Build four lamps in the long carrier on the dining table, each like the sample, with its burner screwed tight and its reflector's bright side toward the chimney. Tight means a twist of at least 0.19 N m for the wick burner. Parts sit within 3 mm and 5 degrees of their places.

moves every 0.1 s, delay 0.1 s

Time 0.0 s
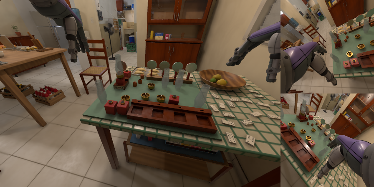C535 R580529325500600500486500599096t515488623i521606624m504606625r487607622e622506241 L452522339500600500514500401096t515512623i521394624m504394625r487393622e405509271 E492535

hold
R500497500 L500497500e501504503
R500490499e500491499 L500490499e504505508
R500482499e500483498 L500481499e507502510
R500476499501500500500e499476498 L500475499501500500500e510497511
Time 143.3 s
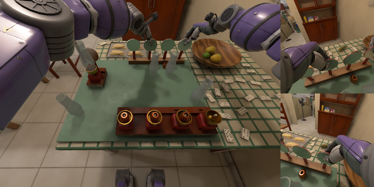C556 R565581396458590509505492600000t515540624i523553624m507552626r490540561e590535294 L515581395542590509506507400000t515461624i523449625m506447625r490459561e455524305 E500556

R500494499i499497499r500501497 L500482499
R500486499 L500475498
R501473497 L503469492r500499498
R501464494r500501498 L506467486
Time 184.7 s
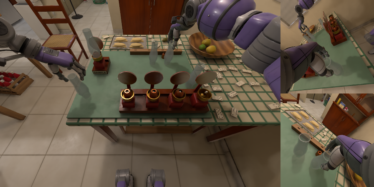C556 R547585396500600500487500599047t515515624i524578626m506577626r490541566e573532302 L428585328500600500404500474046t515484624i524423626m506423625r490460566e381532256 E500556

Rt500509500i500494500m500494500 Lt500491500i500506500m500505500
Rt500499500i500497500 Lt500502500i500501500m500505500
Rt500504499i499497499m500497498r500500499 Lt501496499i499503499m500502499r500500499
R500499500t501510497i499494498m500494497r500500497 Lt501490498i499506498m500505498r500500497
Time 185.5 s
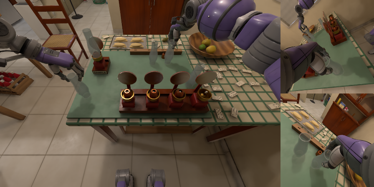C556 R547583396501600500487500599030t515522624i524568625m507566625r490541563e574532301 L428584328500600500404500474031t515478624i524432625m506432625r490460563e380531256 E500556

R498459469500491501500r500500497 L514466496500497500500t501489498i499507499m500506498r500500497
R498455459500488501500e542478477 L523460494500496500500t501487497i499508498r500499497
R497454451500486500500r500501497e542478473 L531458492500495500500t501485497m500507498
R496456447499484500500e537481473 L537459490500494500500i499508498r500499498
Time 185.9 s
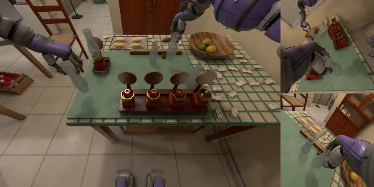C556 R546568385500600501476499597030t515522624i524568625m506566625r490541559e588524295 L433571327500600500405500470031t515478624i524432626m506433625r490460559e380528256 E500556

R496459445499484500500e532486474 L540462489500493500500r500499498
R496458444499484500500r500501498 L543463489500493500500
R496460443499484500500 L545466488500493500500
R496464443498483500500e522489474 L545469488499493499500t502485497r500499499
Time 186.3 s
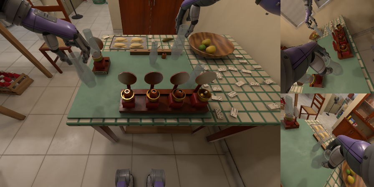C556 R544550362501600502455499589030t515522624i524568625m506566625r490542557e602518284 L450555323500600500408500461031t515478624i524432625m507433625r490458557e382523260 E500556

R496465442499482501500e520489475 L546470488500492499500e516481521
R496468439499482501500e519492474 L549473487500491500500e518478523
R496477439499482500500e517497475 L547480487500492500500e519479523
R496488439499482500500e516501476 L545488488500492499500e522482523
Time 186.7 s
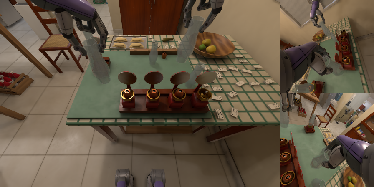C556 R543536338500600501435499576030t515522624i524568625m506566625r490542556e611514273 L469542318499600500413500451031t515478624i524432625m507433625r490457556e388515269 E500556

R496508449498485500500e516508477 L537502490500494499500e518488518
R497526462498488500500e514512479 L528515492500495499500
R498537476499492500500 L517524496
R499538488 L508526498
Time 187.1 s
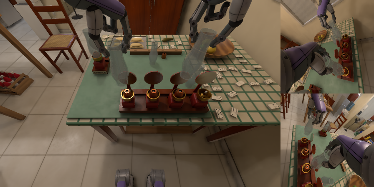C556 R542538317501600501420500560030t515522624i524568625m506566625r490542556e618517263 L485542313500600500418500443031t515478624i524432625m507433625r490457556e396510277 E500556

R499531495 L502522499
R499519499 L500514500500500500500
R500509500 L499507500
L500502500
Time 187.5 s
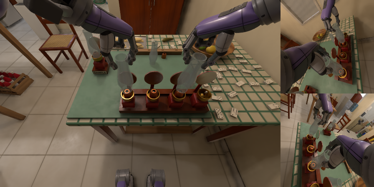C556 R541551314501600501418500558030t515522624i524568625m506566625r490542556e620521259 L487551313500600500418500443031t515478624i524432625m507433625r490457556e396514278 E500556

hold
hold
hold
hold
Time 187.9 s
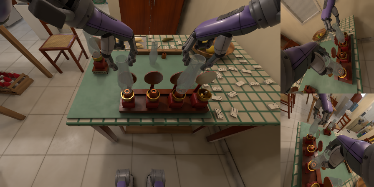C556 R542552314501600501418500558030t515522624i524568625m506566625r490542556e620522259 L487552313500600500418500443031t515478624i524432625m507433625r490457556e396514278 E500556

L499499501
hold
hold
L500500500
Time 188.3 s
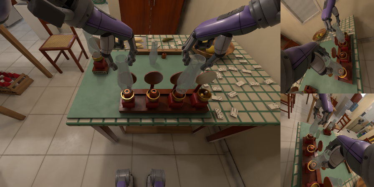C556 R542552314501600500418500558030t515522624i524568625m506566625r490542556e620522259 L487552313500600500418500443031t515478624i524432625m507433625r490457556e396514278 E500556

hold
hold
R500507500 L500507500
R500514500500501500500 L499514500
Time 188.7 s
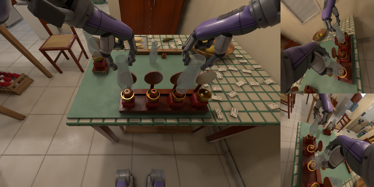C556 R542552314501600501418500558030t515522624i524568625m506566625r490542556e620522259 L487552313500600500418500443031t515478624i524432625m507433625r490457556e396514278 E500556

R500519500 L499519500
R500519500 L500519500
R500517500 L500517500
R500513500 L500513500
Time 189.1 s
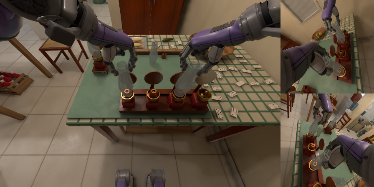C556 R542559314501600500419500558030t515522624i524568625m506566625r490542556e621524258 L487559313500600500418500443031t515478624i524432625m507433625r490457556e395518278 E500556

R500508500 L500508500
R500504500 L500504500
R500502500
hold
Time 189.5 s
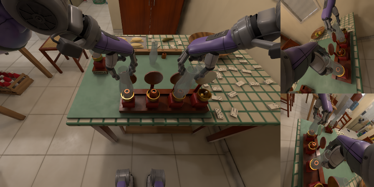C556 R542562314501600500419500558030t515522624i524568625m506566625r490542556e621525258 L487563313500600500418500443031t515478624i524432625m507433625r490457556e395520279 E500556

hold
R500499500t500511498i499494499m500496499r500501500 Lt501488498i499506499m500505499
R500498500t500504500i500498500m500498500r500501500 L500498500t500496500i499502500m500502500
R500493500t500499500i500501500m500501500r500499500 L500492500t500501500i500499500m500499500
R500486500t500499500i500501500r500499500 L500485500t500501500i500499500
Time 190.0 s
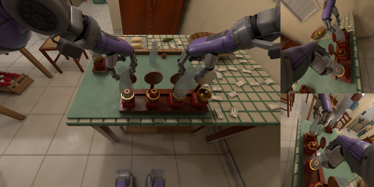C556 R542563314501600500419500558031t514521624i524568626m506567626r490543556e621525258 L487562313500600500418500443031t515479625i524432626m507432626r490457556e395520278 E500556

R500476501500499500500t500498500i500502500m500502500 L498476500t500502499i500498499m500498499e499488497
R500470507501498500500t500498500i500502500m500502500 L492471500t500502500i500498500m500498500e495485492
R499480523502494499500t500495500i500506500m500507500r500500502 L474477502t500505500i500493500m500493500r500501502
R498498540503490497500t501490500i500512500m500514500r500499505e486496528 L455489505t500507500i500491500m500490500r500501505
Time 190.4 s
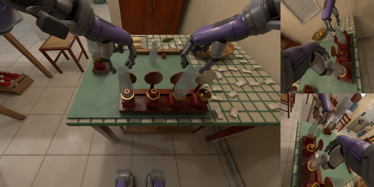C556 R542554315500600501418500557035t514519625i524570626m506568626r490542556e620523260 L486553313500600500418500443036t515481624i524430625m507431625r490457556e394515277 E500556

R497519550504487497500t501486500i500516500m500518500r500498507e483503531 L440498507t500504500r500501505
R497535549505487497500t500491500r500498506e484510527 L434505507r500501506
R499550539504490498500t500496500r500499505 L433512506i499499500r500501505
R500556527504493499500r500500503 L437518506500499500500r500501504
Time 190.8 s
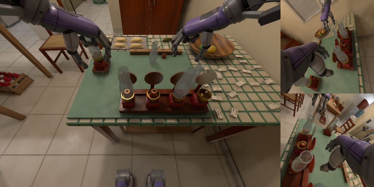C556 R541559333503600506410500543064t515506625i524586626m506586626r490540563e614524271 L463552315500600500418501443050t515486624i524421625m507421625r490459561e383519261 E500556

R501552515503496499500 L450526504
R500541507 L466529503r500500501
R500530503r500500501 L482525502r500500501
R500523501 L493518501
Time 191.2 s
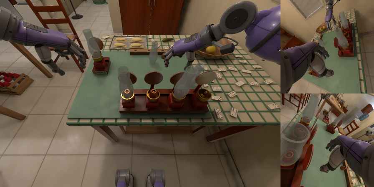C556 R541580342504599510407500536067t515506625i524588626m506588626r490540565e611533275 L442562317501600500419501442051t515486624i523421625m507421625r490460565e377525247 E500556

R500513500 L498510500
L500504500500500501500
hold
R500500500
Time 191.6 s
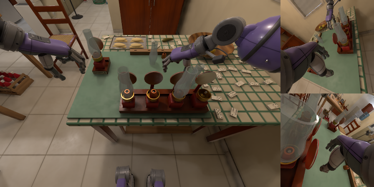C556 R540586342504599510407500537067t515506625i524588626m506588626r490540566e611535275 L440567318500600500419500442051t515486624i523421625m507421625r490460566e377527245 E500556

hold
B503496503
B508490507
B515482512
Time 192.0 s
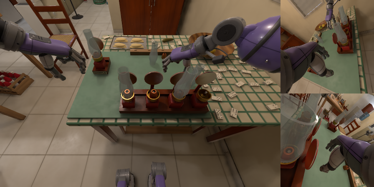C556 R541586342504599510407500537067t515506625i524588626m506588626r490540566e611535275 L440567318500600500419500442051t515486624i523421625m507421625r490460566e377527246 E500556

B520475516
B523470519
B526467521
R501500500 B526467522
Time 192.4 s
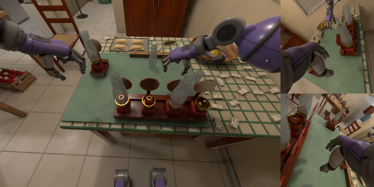C556 R540586342504599510407500537067t515506625i524588626m506588626r490540566e609535273 L440567318500600500419500442051t515486624i523421625m507421625r490460566e375527245 E500556

Re501496500 B526467522
B524470520
B521474517
B516480513
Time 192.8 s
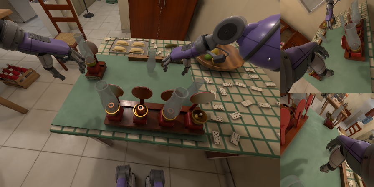C556 R540585342504599510407500537067t515506625i524588626m506588626r490540566e609533273 L440566317500600500419500442051t515486624i523421625m507421625r490460566e375526245 E500556

B510487509
hold
hold
hold
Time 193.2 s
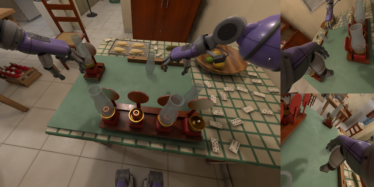C556 R540586342504599510407500537067t515506625i524588626m506588626r490540566e611534275 L440566317500600500419500442051t515486624i523421625m507421625r490460566e377526245 E500556

R499499505 B501499500
R500498513501499500500
R500495524502498499500
R499493534503497498500
